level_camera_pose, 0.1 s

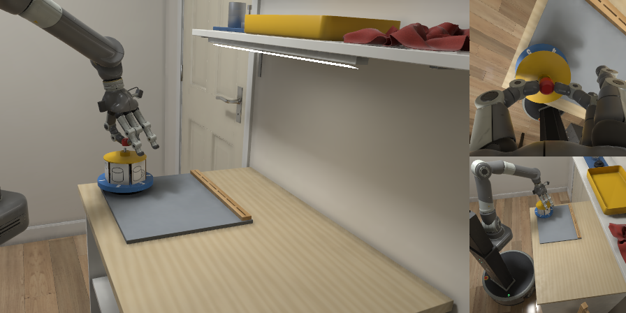R -321 376 1313, 18 98 7, 78 -9 -62, 23, tips 0 -26 158, 30 98 175, 0 20 160, -30 98 176. Base. Camera 541, 2 29 96, 100 -5 0
R420594578518598507578491438023t500500500i500500500m500500500r500500500 B500500500

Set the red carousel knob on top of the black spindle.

R419595578517598507578490438008t500504499m500495498
